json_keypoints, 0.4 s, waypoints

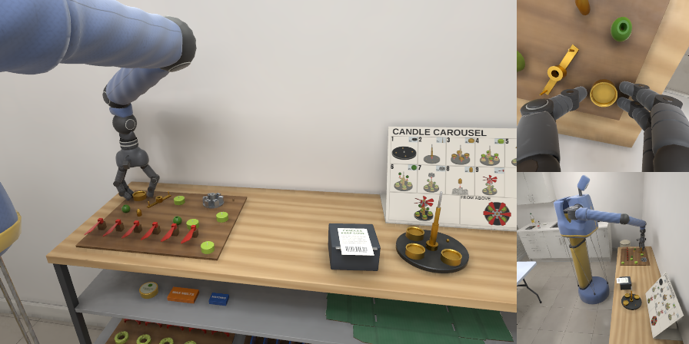R 769 250 31, 1 0 -100, -45 89 -1, 54, tips 0 -39 176, 15 37 178, -15 37 178. Base. Camera -92 -703 638, 80 43 -41, 45 -89 -5
{"arm": {"points": [768.3, 250.4, 151.5, 785.8, 217.1, 31.7, 752.5, 283.1, 31.3], "thumb": [0.0, -39.2, 176.4], "index": [15.2, 37.3, 177.8], "middle": [-15.2, 37.1, 177.9]}, "base": [0.0, 0.0, 0.000]}

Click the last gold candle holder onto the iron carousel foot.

{"arm": {"points": [768.2, 250.5, 151.5, 780.8, 226.7, 31.6, 757.2, 273.5, 31.3], "thumb": [0.0, -29.4, 176.5], "index": [15.2, 28.2, 177.8], "middle": [-15.2, 28.0, 177.9]}}
